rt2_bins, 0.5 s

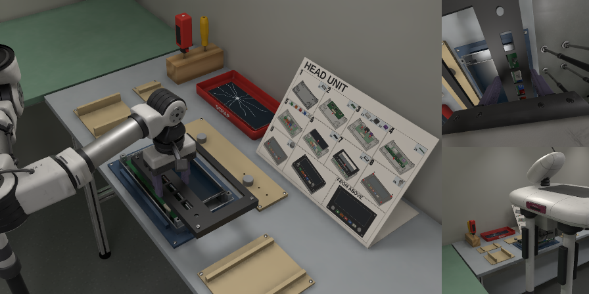R 501 -333 964, 0 -1 -100, -100 0 0, 61. Base. Camera 99 -1079 1804, 45 61 -65, 81 -58 1

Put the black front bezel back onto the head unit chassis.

0 128 172 126 128 128 128 137 128 128 128
